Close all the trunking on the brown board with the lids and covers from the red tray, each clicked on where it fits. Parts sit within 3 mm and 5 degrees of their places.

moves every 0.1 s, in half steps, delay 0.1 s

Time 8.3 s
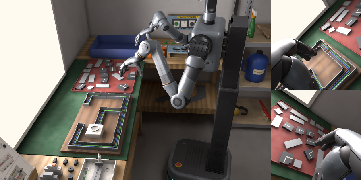C532 R509694696500600500405500532096t517487622i529606624m506607625r482607621e592703725 L487700605500600501595501468096t517513622i529394623m506393625r482393621e554720561

hold
R500500502 L496500484e506504508
R502500508 L489500462e512506514
R504500516 L486500438e517506522
R507500524 L484500418e515506518
R511500534 L485500398e510504516
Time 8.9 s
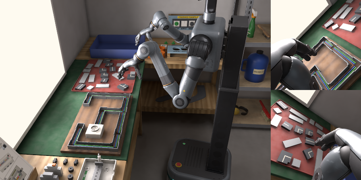C532 R509694699500600500405500532096t517487622i529606624m506607625r482607621e593703725 L485700596500600501595501468096t517513622i529394623m506393625r482393621e556721563

R513500542 L489500384e506500498
R513500548 L498498376
R514498552 L506498374e510494446
R516498554 L516498375e524490421
R516500556 L524498377e545482401
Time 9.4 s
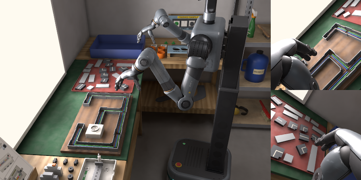C532 R513694711500600500405500531096t517487622i529606624m506607625r482607621e600703727 L483700564500600501595500467096t517513622i529394623m506393625r482393621e559721560

R516500554 L535498381498500500500e567472392
R513500550500502500500 L543496385e585462393
R511500544 L545496399e588458413
R511500536 L544498419e580462438
R507500528 L538500437e569466456
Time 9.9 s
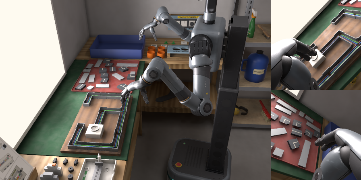C532 R517694724500600499405501532096t517487622i529606624m506607625r482607621e607703728 L493700533500600500595500467096t517513622i529394623m506393625r482393621e576713533

R505500518 L531500451e555470468
R502500510 L519500469e535480481
L508500488e516492494
hold
hold
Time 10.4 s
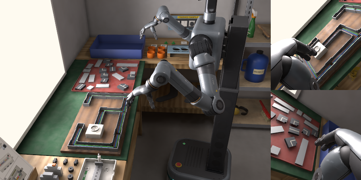C532 R518694728500600500405500532096t517487622i529606624m506607625r482607621e609703728 L499699524500600500595500468096t517513622i529394623m506393625r482393621e589707525

hold
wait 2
Rr500498500
Rr502475501 L500500500
Rr505445485
Rr505440460
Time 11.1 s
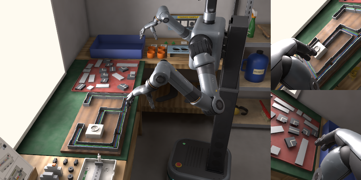C532 R518694728500600500405501532096t517487622i529606624m506607625r483601622e609703728 L499700524500600500595500468096t517513622i529394623m506393625r482393621e589707526

Rr502460446
Rr501485464
hold
Rr500500495
R498506502500498500500t500503501i500497501m500497500r500501496
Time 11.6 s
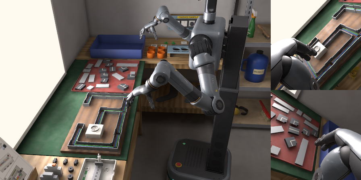C532 R518694728500600500405500532096t517487622i529606624m506607625r487540571e609703728 L499700524500600500595500468096t517513622i529394623m506393625r482393621e589707526

R494526506500492500500t500508502i499492501m500491500
R488548510500486502500t500512502i499489501m500488500
R484562516502482502500t500510501i499488500m500488500
R481568519502480502500t500511500i499489500m500488500
R481556519500486502500t500510500i499488500m500488500
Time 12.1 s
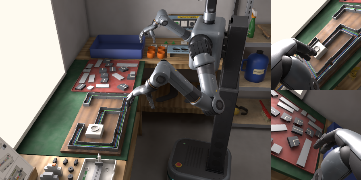C532 R515703730500600500403500523080t517498624i528594625m506595625r487540567e613705726 L499700524500600500595500468096t517513622i529394623m506393625r482393621e589707526

R482538517500494500500t500510500i499489500m500488500
R490518508500498500500t500509500i500496500m500495500
Rt500503500i500497500m500496500
R500500500t500502500
Rt500498500i500499500m500499500
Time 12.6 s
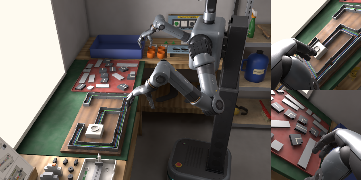C532 R512712733499600500401499516054t517511624i527582625m506582625r487540567e615706725 L499700524500600500595500468096t517513622i529394623m506393625r482393621e589707526

Rt501515498i499493499m500493498r500500498
Rt500502500i500499500m500499500r500500499 L500500500 B500500501
Rt500511498i500494499m500495499 B500500510
Rt499495500i500503500m500503501r500500501 B500500527
L502500498 B500500546
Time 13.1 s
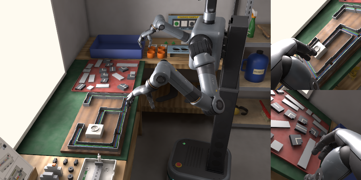C532 R511712733499600500401499516044t517517623i526577624m506578624r487540566e614706725 L499700523500600500595500468096t517513622i529394623m506393625r482393621e589707525

R498498496 B500500559
L502502496 B500500565
B500500567
B500500564
B500500556
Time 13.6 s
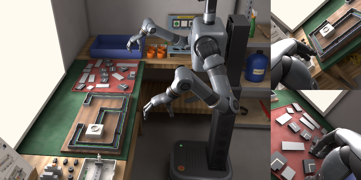C532 R489712709499600500400499495049t516514623i527580624m506580625r487540567e591706724 L522700502500600501599500489096t517513622i529394623m506393625r482393621e610707523

L500498500 B500500543
B500500527
L497500501
R502502505 L497500503
hold
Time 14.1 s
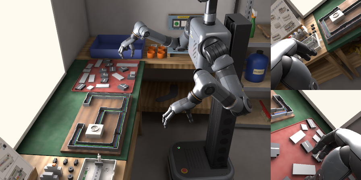C532 R477712691499600500402499481049t517514623i527580624m506580625r487540567e577706720 L540700490500600501600500503096t517513622i529394623m506393625r482393621e623707524

hold
hold
R499498497
L500500500
hold
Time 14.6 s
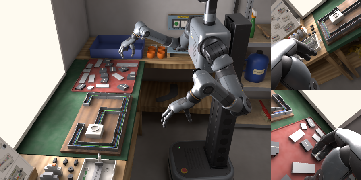C532 R478712692499600500402499481049t516514623i527580624m506580625r487540567e578706720 L538700491500600500600500502096t517513622i529394623m506393625r482393621e622707524

hold
hold
R500502500 L500502500
R500510500e500512500 L500512500e500512500
R500524500e500526500 L500524500e500526500
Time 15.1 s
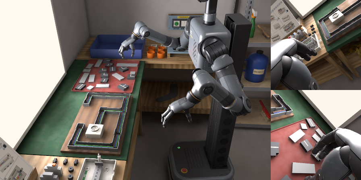C532 R478712692499600500402499481049t516514623i527580624m506580625r487540567e578706720 L538700491500600500600500502096t517513622i529394623m506393625r482393621e622707524

R500532500e500532500 L500530500e499532497
R500526500e500526500 L500524500e499526497
L500512500
hold
hold
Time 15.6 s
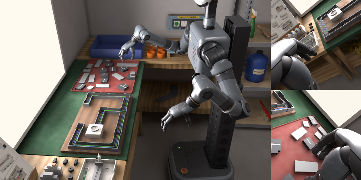C532 R478718692499600500402499481049t516514623i527580624m506580625r487540567e577712720 L538706491500600501600500503096t517513622i529394623m506393625r482393621e622713524

hold
hold
R487516506500492500500
R474534514500484500500
R462550519500476500500
R454560523500470500500
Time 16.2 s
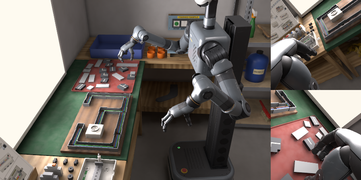C532 R475722693499600500403499476049t517514623i527580624m506580625r487540567e577711720 L539706491500600501600500503096t517513622i529394623m506393625r482393621e622713524

R447570526500462500500
R444576529500458500500
R446570528499464502500
R454558523499472502500
R468546514499482502500
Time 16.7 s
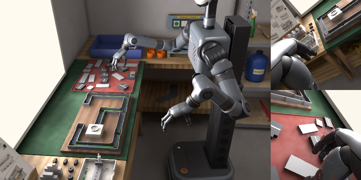C532 R461740700500600500416500445050t516514623i527580624m506580625r487540567e567708721 L538706491500600500600500503096t517513622i529394623m506393625r482393621e622713524

R480536510
R492522506
hold
hold
R500500500
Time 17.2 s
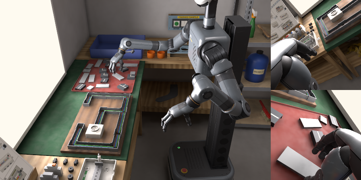C532 R456748703499600499421499439050t517514623i527580624m506580625r487540567e562707719 L539706491500600500600500503096t517513622i529394623m506393625r482393621e622713524

R501502498
R503508492501498498500
R504514487503498499500
R504516482
R506518483503500499500
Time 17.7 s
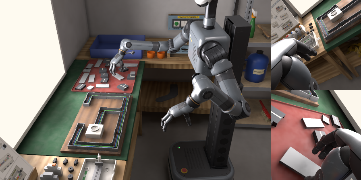C532 R457750701500600500421500438050t517514623i527580624m506580625r487540567e562708719 L538706491500600500600500503096t517513622i529394623m506393625r482393621e622713524

R504522489
R501526496
R500528500
R499526502
R500516500
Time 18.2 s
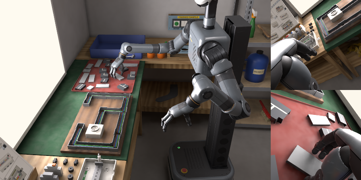C532 R457757699500600501421501438049t517514623i527580624m506580624r487540567e563709717 L538706491500600500600500503096t517513622i529394623m506393625r482393621e622713524

hold
hold
Ri500501501
Rt500504500i500498500m500498500
Rt500506500i500495500m500495500
hold
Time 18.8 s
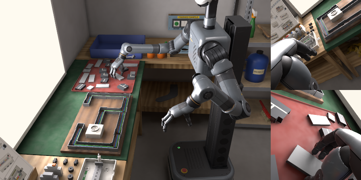C532 R457757699499600501421500438048t516514623i526579624m506579624r487540567e563710717 L539706491500600501600500503096t517513622i529394623m506393625r482393621e622713524

Rm500495500
Rt501505500i500496500m500495500
Ri500496500
Rt501505500i500496500m500495500
Rt501500500i500496500m500501500
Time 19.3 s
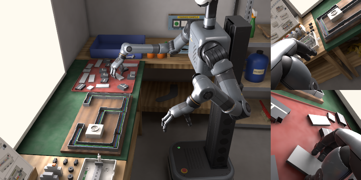C532 R457757699500600501421500438041t516516624i526576624m506572625r487540567e563710716 L539706491500600501600500503096t517513622i529394623m506393625r482393621e622713524

Ri500495500
hold
Ri500495500
R503512503
Ri500495500
Ri499495500
Ri499494500
hold
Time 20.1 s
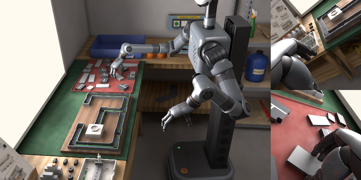C532 R457757699499600500421500438041t517515624i526573625m506573625r487540567e563710716 L539706491500600501600500503096t517513622i529394623m506393625r482393621e622713524

Ri499493499
Ri499492499
hold
R504512506t501513498i499493498m500495498r500500499
Rt502526495i499488497m500489497r500500497
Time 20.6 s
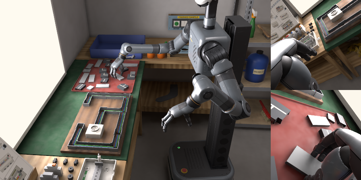C532 R457757699499600500421499438040t517515624i526570625m506573625r487540567e563710716 L539706491500600501600500503096t517513622i529394623m506393625r482393621e622713524

Rt503536490i499483495m500484495
R503508503t503534490i499482495m500486495r500500497
R502488501t503534490i498480495m500484495r500500497
R501464498501502498500i498480494r500500497
R503438480500508500500r500500497
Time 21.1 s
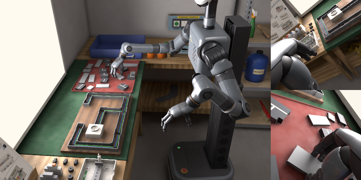C532 R458755699500600501421501438035t516519623i526570625m506571624r487540562e563709717 L538706491500600500600500502096t517513622i529394623m506393625r482393621e622713524

R510430453500514500500
R514442420500520500500t505534489m500485494r500501497
R518462396500526500500e505530466
R518482384500528500500
R519494380500530500500r500501498
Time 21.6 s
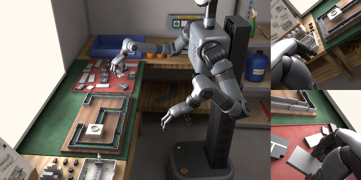C532 R461741680500600501412500453035t516518623i526569625m506570624r487541558e565712714 L539706491500600500600500503096t517513622i529394623m506393625r482393621e622713524

R520500380500530500500
R520500380500530500500
R520500378500532500500
R520502378502532501500
R520500380502530501500
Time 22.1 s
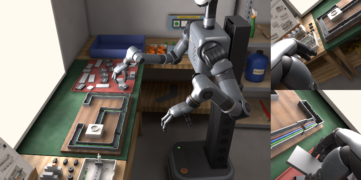C532 R466741647501600501402501481035t516518623i526569625m506570624r487542557e563721697 L539706491500600500600500503096t517513622i529394623m506393625r482393621e622713524

R520500380500530500500
R519500382499528502500e460490444
R520500386499524502500e438472471
R516502404500520500500e436466476
R513504418500516500500e446468471
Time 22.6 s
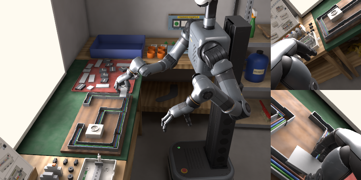C532 R471741615500600502400500506035t516518623i526569625m506570624r487542557e553720680 L539706491500600500600500503096t517513622i529394623m506393625r482393621e622713524

R510506438498510499500e459474478
R509508455498504499500e471480486 L500500500
R505506474e484488490
Re495496496
L502500501
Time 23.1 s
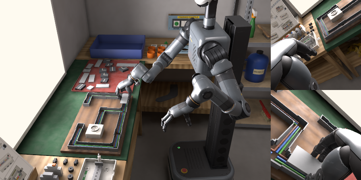C532 R473742602500600502401500513035t516518623i526569625m506570624r487542557e543714675 L538706491500600500600500503096t517513622i529394623m506393625r482393621e622713524

Rt506534489r500501500
hold
hold
R506504502503500505500e497498508
R509510503504500508500e497496514
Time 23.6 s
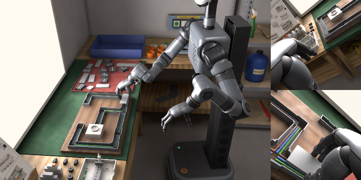C532 R473743602500600502401500513035t518518623i526570625m506570624r486543556e543714675 L539706491500600500600500503096t517513622i529394623m506393625r482393621e622713524

R508514503506500508500e499498508
R504516499508500509500e499500502
R503518497506500506500e496498501
R501516498e492494504
R497510497t503534490
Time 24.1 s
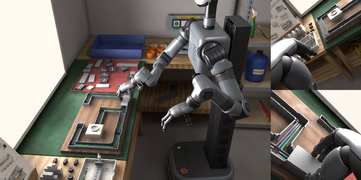C532 R474747602493599507401492512035t518518623i526570625m506570624r486543557e542713677 L539706491500600501600500503096t517513622i529394623m506393625r482393621e622713524

R494504498
R496504499494500498500
R497506501491500495500
R497508503491500490500
R499508504491500489500
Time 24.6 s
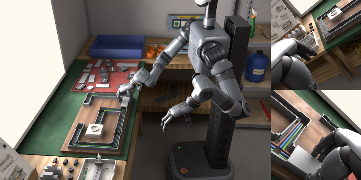C532 R474749602496600503401495512035t517518623i526569625m506570624r486543557e542713678 L539706491500600500600500503096t517513622i529394623m506393625r482393621e622713524

R499504502494500492500
hold
hold
hold
R500516500
R500530500
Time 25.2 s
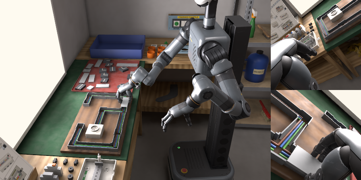C532 R473749602501600499401501512035t517518623i526569625m506570624r486543557e542713678 L539706491500600500600500503096t517513622i529394623m506393625r482393621e622713524

R502530501t504535489i499482495
R502534501
R500532500
hold
R502520501
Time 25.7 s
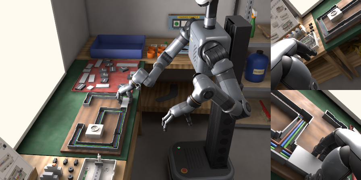C532 R473751602499600499401499513035t516518623i526569624m506569623r486543557e543714678 L539706491500600500600500502096t517513622i529394623m506393625r482393621e622713524

R502510501
R500498500
R502490501
R502490501
hold
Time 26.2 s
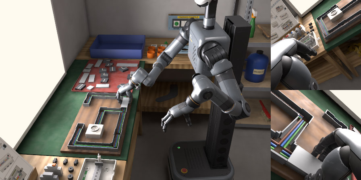C532 R473751602500600500401501513035t516518623i526569625m506570623r486543557e543714678 L538706491500600500600500503096t517513622i529394623m506393625r482393621e622713524

hold
R500494500t501518497i499490498m500492498
R500496500t500499500i500499500m500499500 L499500502
Ri500501500m500501500
R502496501t500499500i500502500m500502500
R502496501t500499500i500502500m500502500
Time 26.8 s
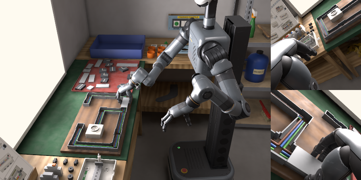C532 R473750602500600499401500512038t516516624i526570625m506571624r486543557e543714678 L538706491500600501600500503096t517513622i529394623m506393625r482393621e622713524

R501492503t500498500i500502500m500502500
R501474504500502500500t501495500i501509500m500508500r500499504e489492502
R501458511500504500500t501497500i501508500r500498506
R500460542501512498500t501499500r500497507 L503498499
R500474580501522498500t500501500r500498506
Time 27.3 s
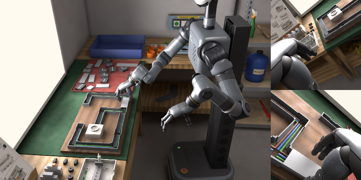C532 R473746603500600499401500513048t516513624i526577625m506577624r487542558e541712679 L538706491500600501600500503096t517513622i529394623m506393625r482393621e622713524

R499488608500530500500
R499494622500534500500t500501500r500500503e532508562
R499498626502536501500e532506562 L499500502
R499500626502538501500e535506554
R500502625502540501500e535506548
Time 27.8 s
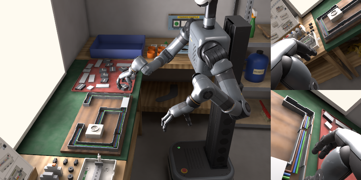C532 R473740632500600499408500540051t517513624i527580625m506580624r487540566e549715693 L539706491500600500600500502096t517513622i529394623m506393625r482393621e622713524

R500502625501542498500e534502543
R502502625501544498500e531500538
R500500625502544501500
R500500625502544501500
R499500626502544501500
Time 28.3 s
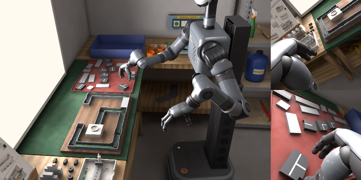C532 R474740666500600499431500572051t517513624i527580625m506580624r487540567e558715704 L539706491500600501600500503096t517513622i529394623m506393625r482393621e622713524

R499500626502544501500e518492529
R500500625503542499500e512490527
R500502625501542498500e509490522
R500500625500542500500e506490519
R499500622502540501500e502486520
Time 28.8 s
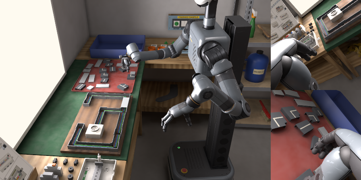C532 R474741700500600500466500594051t517513624i527580625m506580624r487540567e563714711 L539706491500600501600500503096t517513622i529394623m506393625r482393621e622713524

R499502622502538501500e498484518
R501504623502538501500e494484519
R501510616502534501500
R500518599502528501500
R499528578500522500500
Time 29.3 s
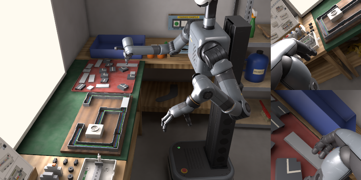C532 R474741730500600500498500600051t517513624i527580625m506580624r487540567e563710716 L539706491500600501600500503096t517513622i529394623m506393625r482393621e622713524

R500538551500514500500
R499538529502506501500
R500524513
hold
hold
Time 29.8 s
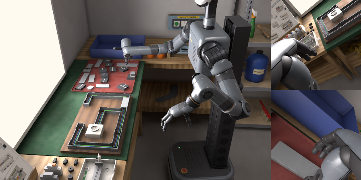C532 R474750747500600501513499599051t517513624i527580625m506580624r487540567e561709716 L538706491500600500600500503096t517513622i529394623m506393625r482393621e622713524

hold
R507504498
R511508498
R515508499
R515510501
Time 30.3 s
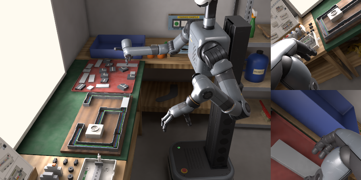C532 R475751746500600501513499599051t517513624i527580625m506580624r487540567e563710716 L539706491500600500600500503096t517513622i529394623m506393625r482393621e622713524

R508518501
R503526499499500497500
R500528500
R500524500
R500516500
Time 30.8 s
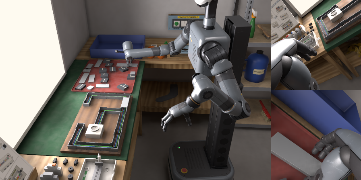C532 R477756746501600500513500599051t517513624i527580625m506580624r487540567e564711716 L539706491500600500600500503096t517513622i529394623m506393625r482393621e622713524

hold
Ri500499499
hold
Rt500503500i500497499m500498500
Rt500505500i500495500m500496500
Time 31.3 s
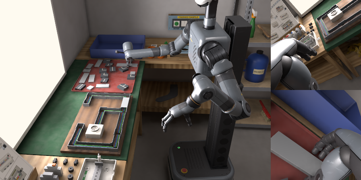C532 R477757746500600500513500599050t516513623i527580624m506580624r487540567e564711715 L539706491500600501600500503096t517513622i529394623m506393625r482393621e622713524

hold
Ri500496500m500496500
Rt501505500i500496500m500496500
Ri500496500m500496500
R503510503t501500500i500496500m500496500
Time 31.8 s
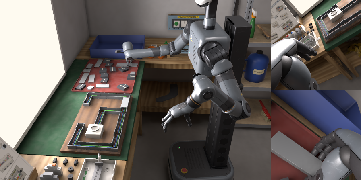C532 R477757746500600500513500599043t516515623i526574624m506575624r487540567e564711715 L539706491500600501600500503096t517513622i529394623m506393625r482393621e622713524

Ri500496500m500496500
Ri500496500m500496500
Ri500496500m500496500
Ri500496500m500496500 L497500501
Ri500496500m500501500
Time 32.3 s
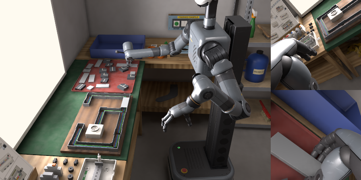C532 R477757746500600500513500599040t517513623i526570624m506569624r487540567e564711715 L539706491500600501600500503096t517513622i529394623m506393625r482393621e622713524

R501512498i500496500
Rt500503500i500499500m500499500
Rt501516498i500494498m500493498r500500498
Rt502528495i499488497m500487496r500500497
R500508500t503537490i499484495m500485494e503496505
